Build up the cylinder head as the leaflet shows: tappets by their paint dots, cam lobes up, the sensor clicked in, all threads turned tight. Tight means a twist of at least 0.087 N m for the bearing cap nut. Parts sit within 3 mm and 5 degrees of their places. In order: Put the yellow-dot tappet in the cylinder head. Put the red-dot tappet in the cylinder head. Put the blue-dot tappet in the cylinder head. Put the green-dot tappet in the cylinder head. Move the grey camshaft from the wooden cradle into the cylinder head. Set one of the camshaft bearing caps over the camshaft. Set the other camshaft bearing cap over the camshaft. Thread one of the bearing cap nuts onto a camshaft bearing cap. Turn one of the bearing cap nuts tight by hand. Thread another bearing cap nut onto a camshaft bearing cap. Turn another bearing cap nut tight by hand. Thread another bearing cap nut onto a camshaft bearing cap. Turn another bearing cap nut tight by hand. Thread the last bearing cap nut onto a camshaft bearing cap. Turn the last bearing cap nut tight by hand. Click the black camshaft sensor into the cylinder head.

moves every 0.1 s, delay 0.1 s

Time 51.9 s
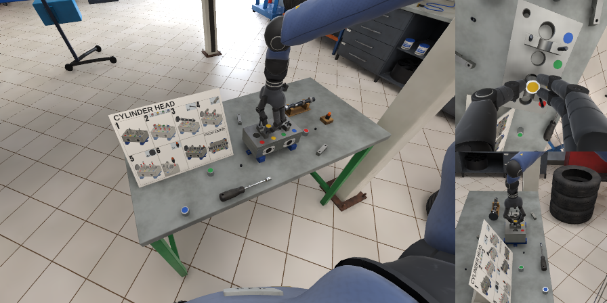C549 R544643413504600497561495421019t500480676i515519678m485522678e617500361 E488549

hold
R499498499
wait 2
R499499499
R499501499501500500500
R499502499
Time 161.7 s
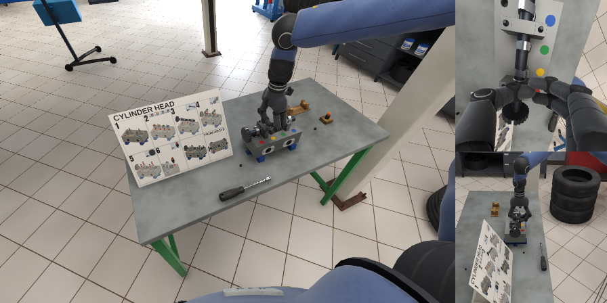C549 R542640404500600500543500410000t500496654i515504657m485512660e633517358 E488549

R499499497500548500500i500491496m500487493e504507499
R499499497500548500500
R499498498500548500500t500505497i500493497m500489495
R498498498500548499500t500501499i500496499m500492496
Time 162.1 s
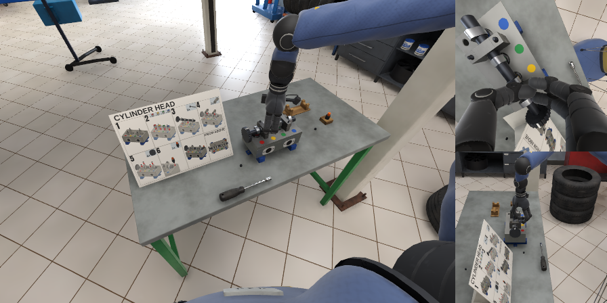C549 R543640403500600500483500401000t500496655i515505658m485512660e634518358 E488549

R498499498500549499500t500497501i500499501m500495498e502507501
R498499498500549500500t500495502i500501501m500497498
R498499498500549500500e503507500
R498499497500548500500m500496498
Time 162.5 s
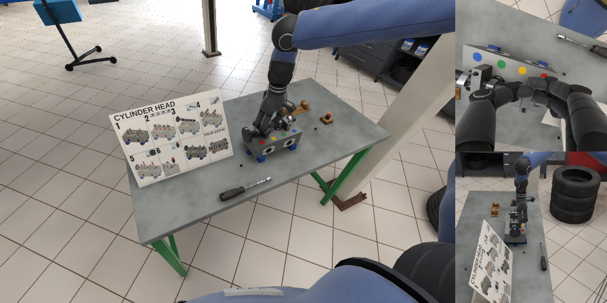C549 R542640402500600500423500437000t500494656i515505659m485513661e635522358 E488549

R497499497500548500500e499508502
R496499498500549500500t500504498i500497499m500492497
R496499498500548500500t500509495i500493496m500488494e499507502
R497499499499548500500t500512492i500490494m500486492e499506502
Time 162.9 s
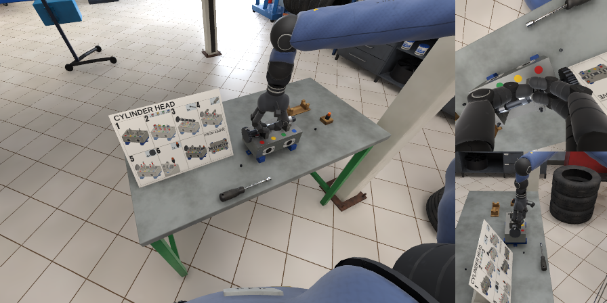C549 R540640401500600501401500512000t500492657i515505659m485513661e635524359 E488549

R498499499499548500500t500510494i500491495
R498498499500548500500t500507495i500493496m500488493
R498498499500548499500t500499500i500499499m500495496e500507502
R498498498500543499500t500490502i500508501m500502498
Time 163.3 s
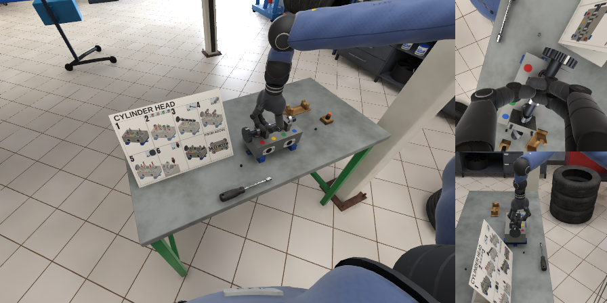C549 R539640401499600500433499575000t500497655i515504658m485511661e635527359 E488549

R499498497500512500500t500486504i500511502m500505500
R501499496500475500500m500505499e503498498
R502499496500456500500e503493497
R502499497500452500500m500502500e503494497
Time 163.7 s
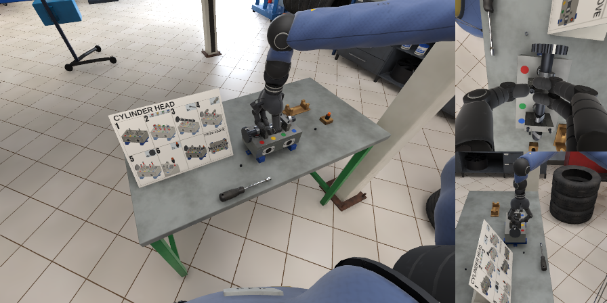C549 R539640401500600500448500585007t500484658i515514660m485515660e634527360 E488549

R503499498500452500500
R503498498500452500500m500499500
R503498498500452500500e501496498
R503498499501452500500
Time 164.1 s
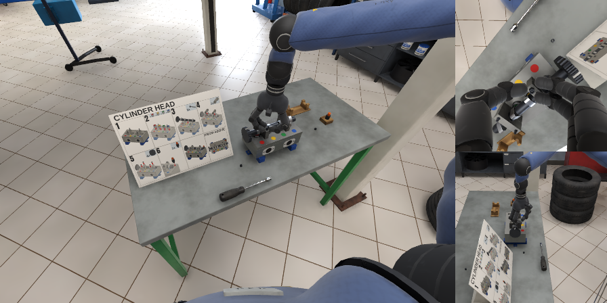C549 R540640401500600500408500538012t500482659i515516660m485517660e635525359 E488549

R503498500501452500500
R502498501500452500500e499494499
R502499502500452500500
R501499502500452500500
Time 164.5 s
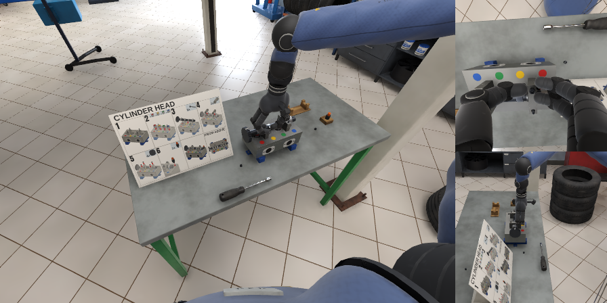C549 R542640401500600500408500460011t500482659i515516660m485516660e635522358 E488549

R501499501501452500500e499496499
R501498502501452500500
R500498502500452500500
R499498502500453500500e496494501
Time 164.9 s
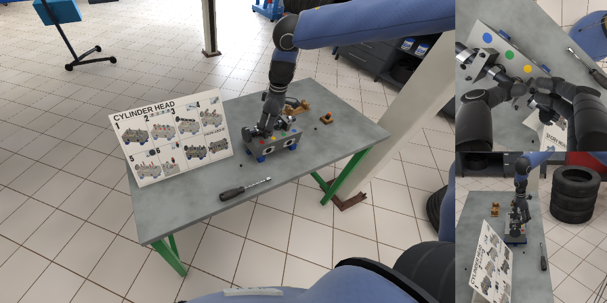C549 R543640402500600500458500409011t500482659i515516660m485516660e635519357 E488549

R498499502501452500500
R498498502501452500500
R498499502500452500500e494493502
R497498502500453500500
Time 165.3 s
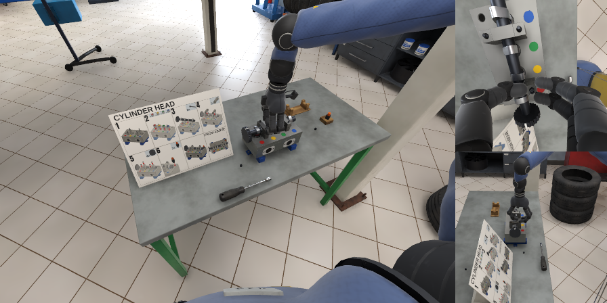C549 R542640404500600500528500404011t500482659i515516660m485516660e633517358 E488549

R496498501501453500500
R496498500501452500500e495493501
R496498500501452500500e493491501
R495498500500450500500e493492502
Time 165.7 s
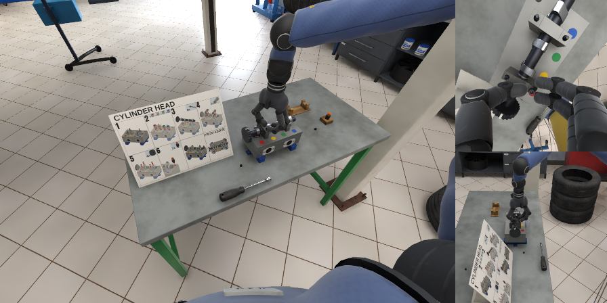C549 R541640405500600500584500446011t500482659i515516660m485516660e630513359 E488549

R496498499500453500500e493494502
R497498499500471500500
hold
hold
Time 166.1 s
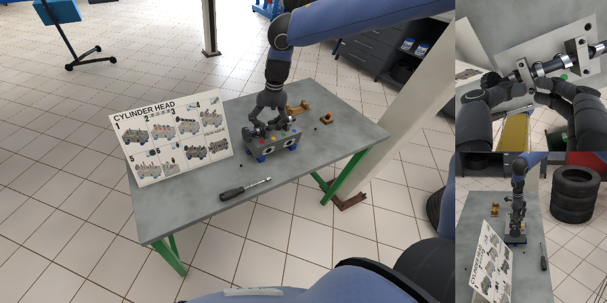C549 R540640405500600500600500505011t500482659i515516660m485516660e627509359 E488549

hold
R499499498500498500500t500505500i500495500m500495500e503507501
R498499498500497500500e505511501
R499499498500500500500t500505500i500495500m500495500e505513501
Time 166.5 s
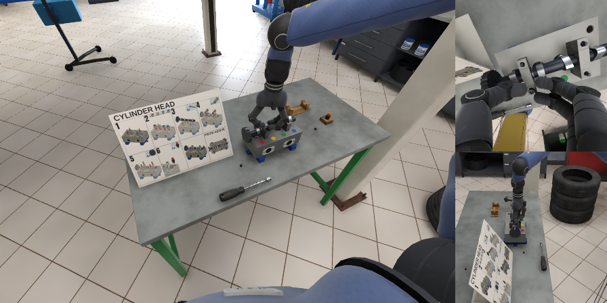C549 R540640405500600500600500507010t500483659i515515660m485515660e628510359 E488549

R499499499501503500500t500504500i500495500m500500499e505512501
R499499499501504500500t500504500i500495500e503509501
R499499499500508500500t500504500m500500499
R501498499500524500500t500501498i500499499m500496499
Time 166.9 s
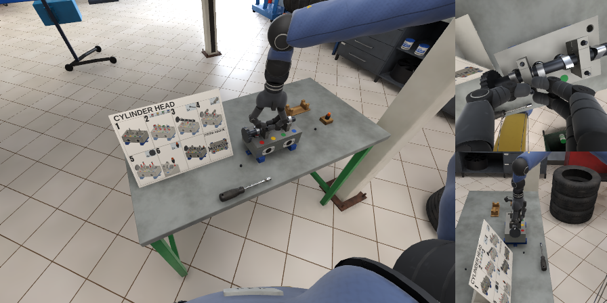C549 R540640405500600500600500505000t500489659i515509660m485514660e629514359 E488549

R503498499500540500500t500506494i500496496m500491496
R503499499500547500500t500510491i500492494m500487493e506510499
R502499498500547500500t500512491i500492494m500487493
R502498498500546500500t500513492i500493497m500485493e502501499
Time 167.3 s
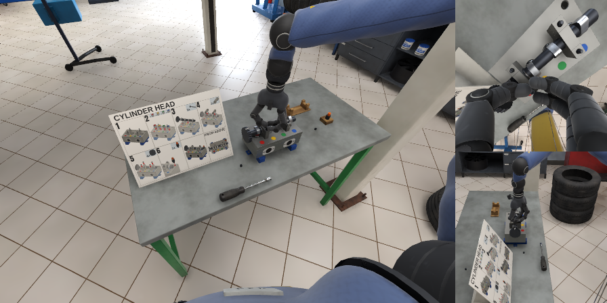C549 R541640405500600500590500456000t500489658i515504657m485514660e631517359 E488549

R502498497500545500500
R502498496500546499500e504505499
R502499496500548500500t500513491i500495497m500483491e504509499
R501499495500549500500i500495497e505510499
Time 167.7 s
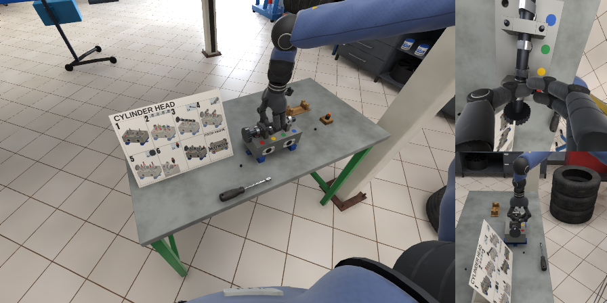C549 R542640404500600500542500409000t500490659i515501657m485514661e633518358 E488549

R500499495500548500500e505509499
R499499495500548500500e503508500
R499499495500548500500e503509500
R498499495500547500500e503509500
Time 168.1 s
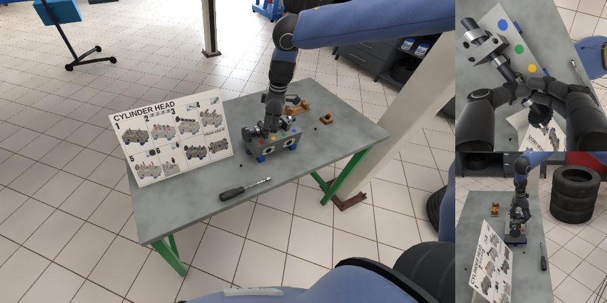C549 R543640403500600500470500404000t500490659i515501657m485515661e635521358 E488549

R497499496500548500500e501509501
R497499496499548500500e502510501
R496499497499548500500e500508502
R496499497500547500500e499508502
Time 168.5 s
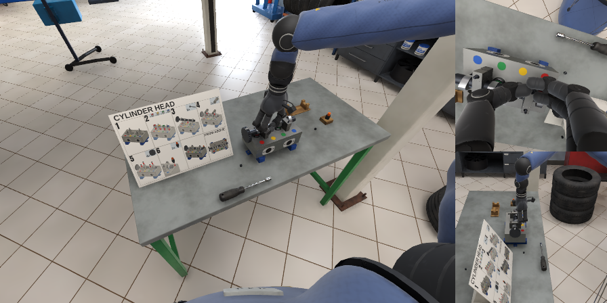C549 R542640401500600500415500447000t500490659i515501657m485515661e636524358 E488549

R495499498500548500500e499508502
R495499498500548500500e500509502
R495499499500548500500e500509502
R495499500500548500500e499507502
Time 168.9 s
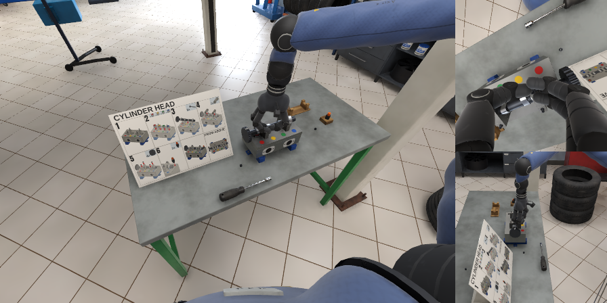C549 R541640401500600500401500516000t500490659i515501657m485515661e636526359 E488549

R496499501500548500500e499507502
R496499501500548500500t500507496i500497498m500490495e499506502
R496499502500548500500t500501500i500499500m500499500e500508502
R497499502500544500500t500499500i500501500m500501500e499508502
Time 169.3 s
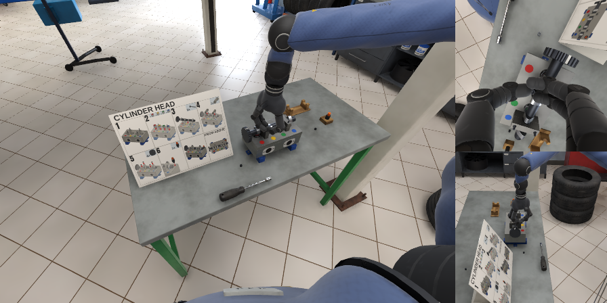C549 R539640401500600501436500577000t500490659i515501657m485514661e635528360 E488549

R499499500500512500500t500497500i500503500m500503500
R501499497500475500500t500496500i500504500m500505500
R502498496500456500500t500494499i500511501m500505499e504497497
R502498496500451500500t500495500i500511502m500500499e503494497
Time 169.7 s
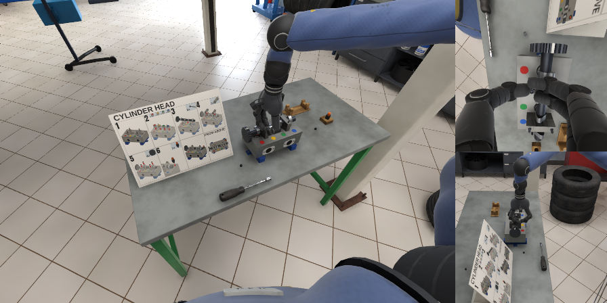C549 R539640401500600500451500587001t500487659i515504657m485517661e635529360 E488549

R502498497500451500500i500509502e501495498
R503499498500452500500t500499500i500505502
R503499499500453500500e501495498
R503499500500452500500i500502501
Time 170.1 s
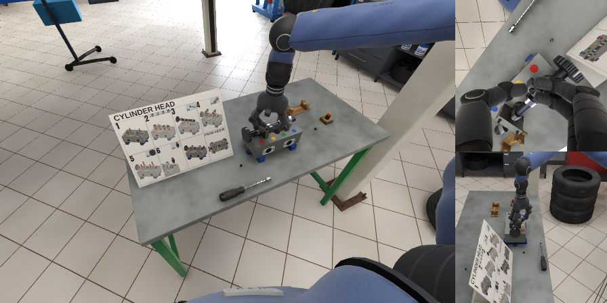C549 R540640401500600500409500541011t500482659i515514659m485517661e636527359 E488549

R502498500501452500500
R502498500501452500500e501497498
R502498501500452500500
R502498502500452500500e499494499
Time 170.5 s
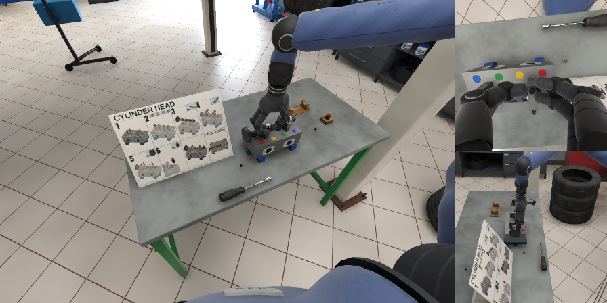C549 R542640401500600500407500463012t500482658i515516660m485517660e636524358 E488549

R501499502500452500500
R500499501501452500500
R500499502501452500500e498495500
R500498502500453500500
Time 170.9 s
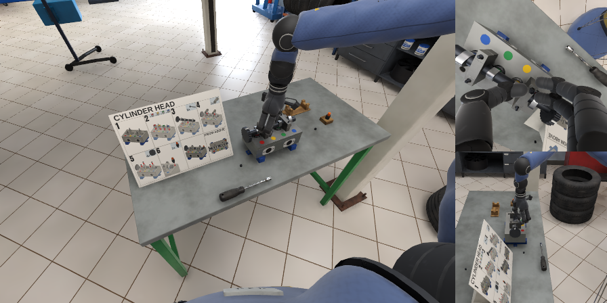C549 R542640402500600500455500411012t500482658i515516660m485517660e635522358 E488549

R499498502500452500500
R498498502501452500500e496495501
R497498502501452500500
R497498502501453500500e493493502
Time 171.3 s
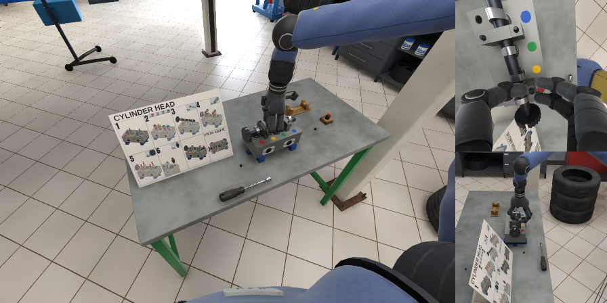C549 R542641404500600500525500403012t500482658i515516660m485517660e634519358 E488549

R497498502500452500500
R496498501500452500500
R496499500500452500500e496493501
R496499499501451500500e494492501
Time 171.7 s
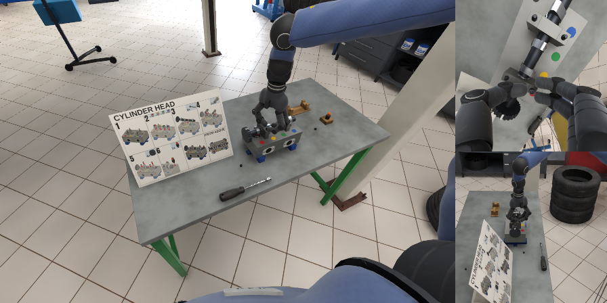C549 R541640405500600500582500443012t500482658i515516660m485517660e631515359 E488549

R496498499501454500500e495493501
R497498498500471500500
hold
hold
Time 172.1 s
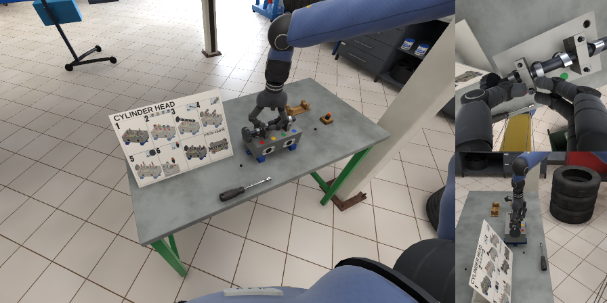C549 R540640405500600500600500499012t500482658i515516660m485517660e629512359 E488549

hold
hold
R497498499500480500500
R496498498500460500500e495494501
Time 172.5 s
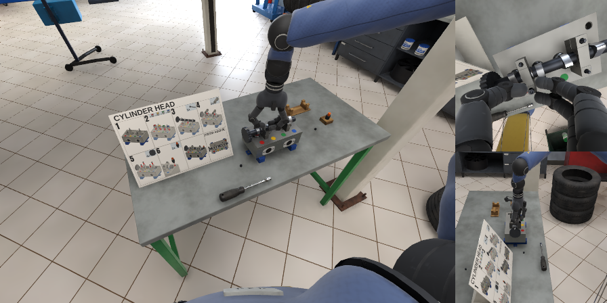C549 R540640405500600500600500502012t500482658i515516660m485517660e629512359 E488549

R495498497501452500500e494491500
R496498496501452500500t500504500i500496500m500495500e497495500
R497499496500454500500t500505500i500495500e504508501
R498499496500458500500t500505500i500495500m500494500e505510501
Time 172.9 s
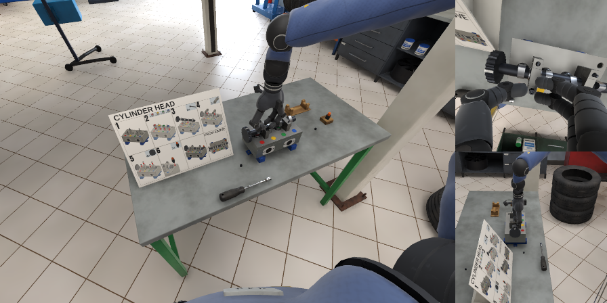C549 R539640404500600501579500562010t500483658i515516660m485516660e626508359 E488549

R499500497500475500500t500504500i500495500m500499499
R498498498500494500500t500503500i500495500
R498498498500503500500t500501499i500499499m500497498
R499498499500508500500t500505496i500496497m500492497
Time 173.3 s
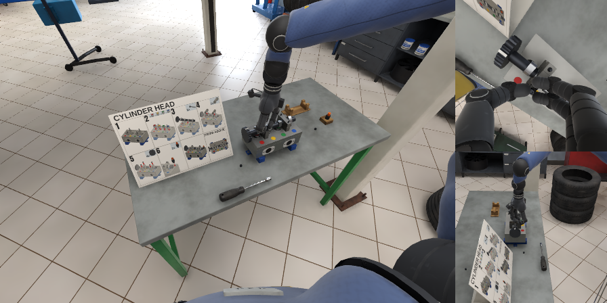C549 R538640404500600500550500587001t500488659i515509660m485513661e627510360 E488549

R500499501500524500500t500510492i500493494m500487493
R501499501500541500500t500512491i500491494m500486492
R501499502500549500500t500513491i500492496m500484492e504510501
R502499501500550500500i500495499
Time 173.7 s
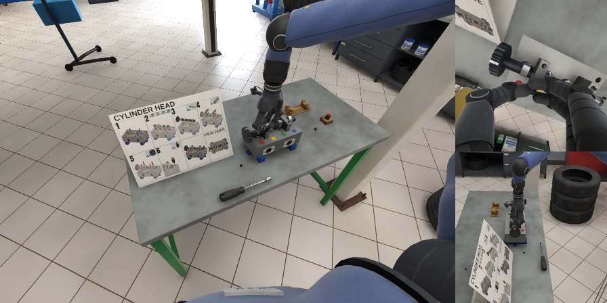C549 R538640404500600500576500565000t500489658i515503655m485514661e628513360 E488549

R502499501500550500500
R503499500500550500500t500513491m500483491e506511499
R503499500500550500500t500514491i500496498
R502499499500549500500e502502499
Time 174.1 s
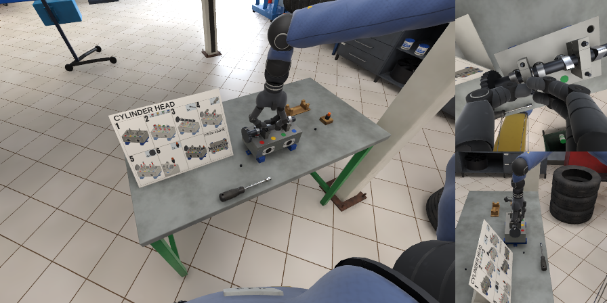C549 R540640405500600500600500497000t500489658i515501656m485514661e630516360 E488549

R502499498500546500500
R502499498500545500500
R502499497500546500500m500481491e505509499
R501499497500547500500
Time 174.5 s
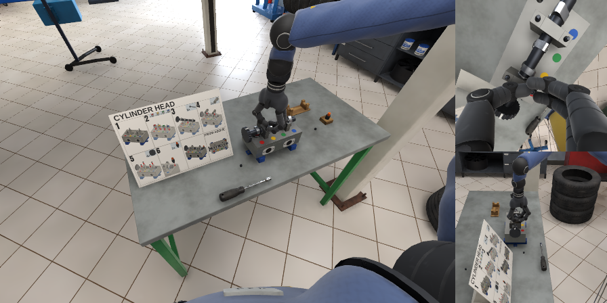C549 R541640405500600500574500432000t500490658i515502656m485514661e632518359 E488549

R501499496500548500500
R500499496500548500500e505509499
R499500496500548500500e502507500
R499500496500548499500e503508500
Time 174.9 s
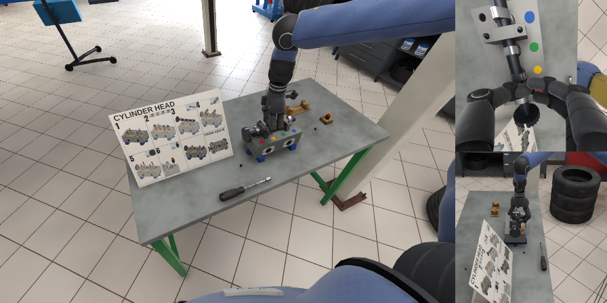C549 R542640404500600500521500402000t500490659i515502657m485514662e635521358 E488549

R498499496500548499500e504509500
R497500496500548500500e503509500
R497500496500548500500e503508500
R497500497500545500500i500495497m500480489e500506501
